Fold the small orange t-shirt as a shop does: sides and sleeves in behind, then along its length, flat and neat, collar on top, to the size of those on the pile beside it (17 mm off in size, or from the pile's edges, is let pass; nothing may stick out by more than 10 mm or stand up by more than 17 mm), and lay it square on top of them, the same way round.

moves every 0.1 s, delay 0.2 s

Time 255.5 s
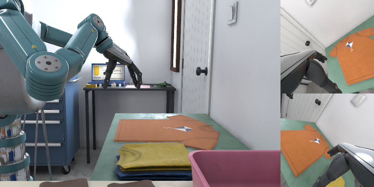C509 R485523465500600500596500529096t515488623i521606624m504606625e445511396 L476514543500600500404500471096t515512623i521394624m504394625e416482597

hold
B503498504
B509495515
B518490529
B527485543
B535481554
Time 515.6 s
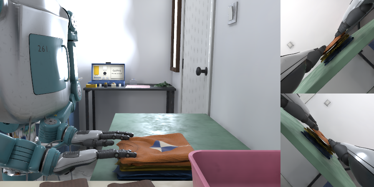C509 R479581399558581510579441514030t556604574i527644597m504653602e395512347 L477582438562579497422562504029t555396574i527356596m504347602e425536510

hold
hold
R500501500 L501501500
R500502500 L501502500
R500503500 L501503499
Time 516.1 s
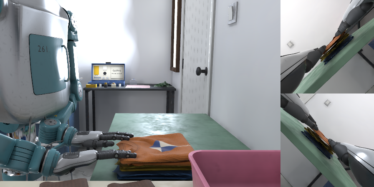C509 R479581399558581510579441514030t556604574i527644597m504653602e395512347 L477582438561579497421562504029t555396574i527356596m504346602e425536510

R500503500 L500503499
R501503500 L500503500i500501501
R501503500
R501503500 L501502500
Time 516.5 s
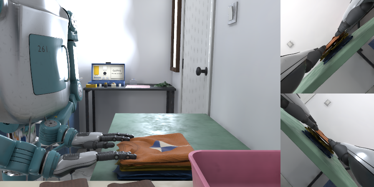C509 R479582399558581510579441514030t556604574i526644596m504654601e395513347 L477583438562579497421562504030t555396574i527356596m504346602e425536509

R500503500i500499500 L501502500m501501501
R500503500 L500502500i500502502
Ri501498501 L500502500
R500502500m500499502 Li500502503
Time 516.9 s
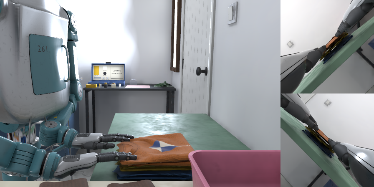C509 R479583399559580510579440514031t556604574i526644595m504654601e395513348 L477584438562578497422562504029t555396574i527356595m504346602e425536509

R500502500 L501502500
R500502500i500498503m500498503
R500502500m500499501 L500502500i500503504
Ri500497504 Li500504504
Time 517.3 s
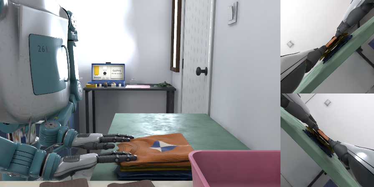C509 R479583399559580510579440514031t556604574i527645595m504655601e395514348 L477584438562578497422562504030t555396574i527355595m504346601e425536509

hold
Rm500500499
Ri500497504 Li500504504
Rm500500498 Lm500501502
Rm500500498
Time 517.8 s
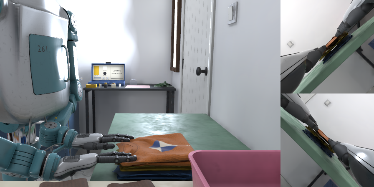C509 R479583399559580510579440514030t556604574i527644596m504654602e395514348 L477584438562578497422562504029t555396574i527356596m505346601e425536509

Rm500500497
Rm500501496 Li500504505
Rm500500496
Ri500496504m500499499 Lm500501500
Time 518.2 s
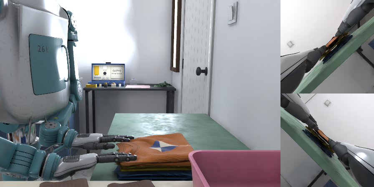C509 R479583399559580511579440514031t556604574i527644596m504655598e395514348 L477584438562578497422562504029t555396574i527356596m504346602e425536509

Rm500498501
Rm500498502
Rm500498503
Rm500499503
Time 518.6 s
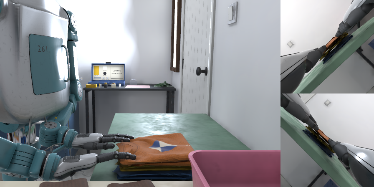C509 R479583399559580511579440514030t556604574i527644596m504654598e395514348 L477584438562578497422562504029t555396574i527356596m504347602e425536509

Rm500498505
Li500505505
R500501500499500502500i500496505m500496505 L500501500
R500498500m500498503 L500498500e504500502
R500495500499500503500 L500494500501500503500e507500505
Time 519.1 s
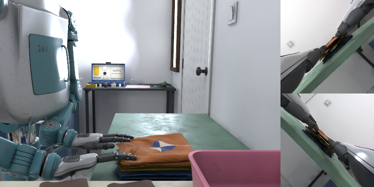C509 R479583399559580510579440514030t556604574i527644596m504653601e395513348 L477584437562578497422562504029t555396574i527357597m504347602e425536509

R500491499499500504500 L499490500501500504500e508500506
R500487499499500504500i500498502 L499487500500500504500i500502503e506499507
R500486500500500504500 L499486500500500504500i500500501
R501486500500500504500i500502498m500501499 L500486500500500504500i500498498
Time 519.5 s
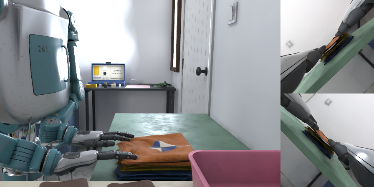C509 R479580399556582509581443514028t556604574i527641600m504652603e394511346 L477580438559581497420559504027t555396574i527360600m504347602e428536511

R501487500499500504500i500503496m500502498 L500486500500500504500i500497496m500499500
R503487499499500504500 L502487500501500504500
R505487500499499504500 L504487500501500505500
R508487500499499505500i500501499 L508486501500500506500m500500499
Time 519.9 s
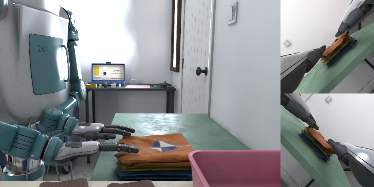C509 R479574399551586509584448515029t556604574i527642598m504653602e395507343 L476574438554584497416554504029t555396574i527358598m504346601e429536513

R512487500499499506500 L513486501500500506500m500499498
R516488500499499506500 L517487501500500506500m500500499
R519489500499499505500 L519488501500500506500m500501501
R517490501500500504500 L518490501501500505500
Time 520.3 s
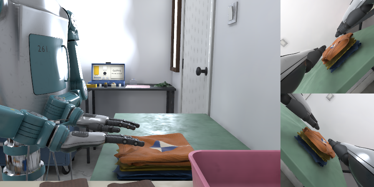C509 R483569398544589508588455517030t556604574i527644597m504654602e400503340 L480569438546589498412547505029t555396574i527357597m504346601e432536514

R513493501500500503500 L514493501501500504500
R508496501 L508496500
R504498500 L503498500e505499501
hold
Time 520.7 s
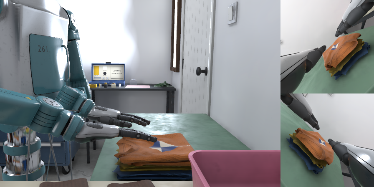C509 R489565399539592508590460518030t556604574i527644597m504654602e405502340 L487565438540592498409540505029t555396574i527357597m504347602e435535513

hold
hold
hold
R500500500500500501500 L500501500
hold
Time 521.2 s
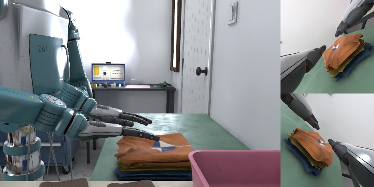C509 R490565399539592508590460518030t556604574i527644597m504654602e405501340 L487565438540592498409540505029t555396574i527357597m504347602e436535514

R500500500
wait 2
R504501500 L504500500
R509501500 L508501501
R514500501500500499500 L513501501
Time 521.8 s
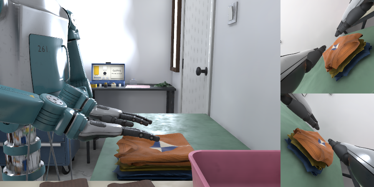C509 R491565399538592508590461518030t556604574i527644597m504654602e406501340 L488565438540592498409540505029t555396574i527357597m504347602e436535514

R517500501 L518500501
R520501501500500499500 L521500500
R523501501 L523501501499500499500
R524501501500500499500e518502507 L523502501
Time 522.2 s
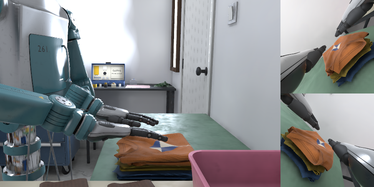C509 R499566399539592508590460518030t556604574i527644597m504654602e410503342 L496565439540592498409540505029t555396574i527357597m504347602e439534513

R522501501 L522502501
R519502502500500499500 L520502501
R517502501 L517502500e511495499
R516502500500500499500 L515502500500500499500
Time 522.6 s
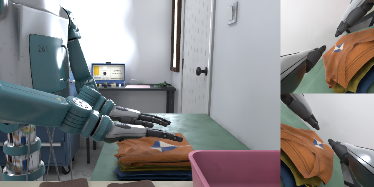C509 R508566400540591508589459518030t556604574i527644597m504654602e417504345 L505566439541591498409541505029t555396574i527357597m504347602e443532513

R513503501 L514503501
R511504501500500499500 L511504501
R509504501 L509504501
R507507501 L507507501
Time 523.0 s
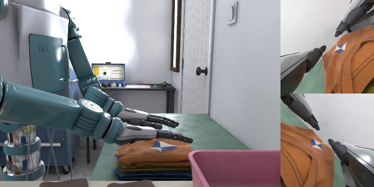C509 R514568400542591508589458518030t556604574i527644597m504654602e421506348 L511568439542591498409542505029t555396574i527357597m504347602e447531512

R506510501 L506510500
R504511500 L504511500
R502511500 L502511500
R500511500 L500510500
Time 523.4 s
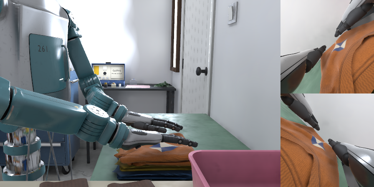C509 R516572400542591508589458518030t556604574i527644597m504654602e422508351 L513572439542591498409542505029t555396574i527357597m504347602e447530511

R500510500 L500510500
R500508500 L500509500
R500507500 L500507500
R500505500 L499505500
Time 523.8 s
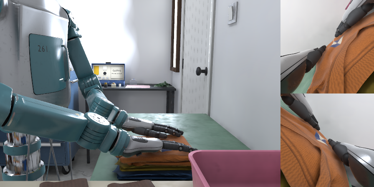C509 R516575400542591508589458518030t556604574i527644597m504654602e421511353 L513576439542591498409542505029t555396574i527357597m504347602e447531511

R500504500 L499504500
hold
hold
hold
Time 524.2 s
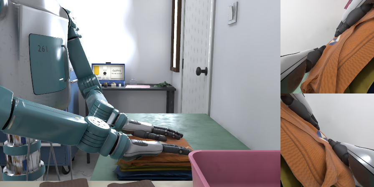C509 R516577400542591508589458518030t556604574i527644597m504654602e421512354 L513577439542591498409542505029t555396574i527357597m504347602e446531510

hold
R500502500 L500502500
R500504500 L500504500
R500504500 L500504500
R500503500 L500504500
R500503500 L500503500
